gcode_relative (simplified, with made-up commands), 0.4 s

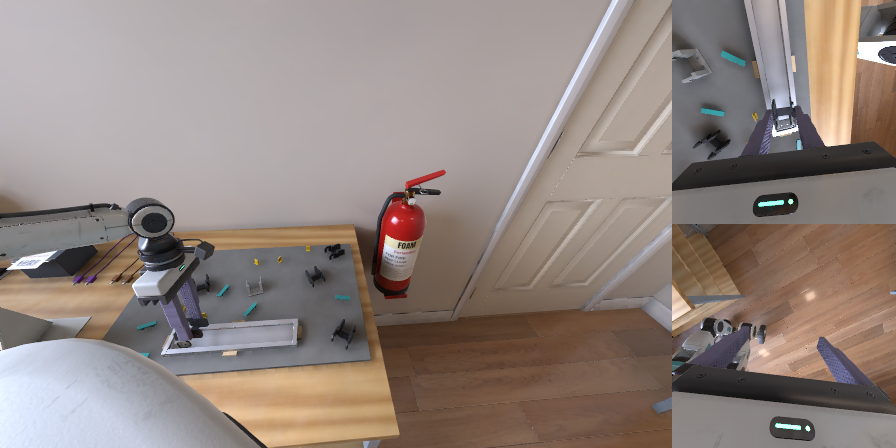R 341 -378 294, 0 0 -100, 0 -100 0, 128. L 218 466 66, -17 -12 -98, -79 -57 21, 39. Base. Head 31 37. Camera 144 45 559, 68 42 -60, 52 -85 0

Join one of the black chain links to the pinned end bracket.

T2 G91 G1 X-1.9 Y-1.3 Z-4.6 A0.0 B0.0 C0.0 S0.5
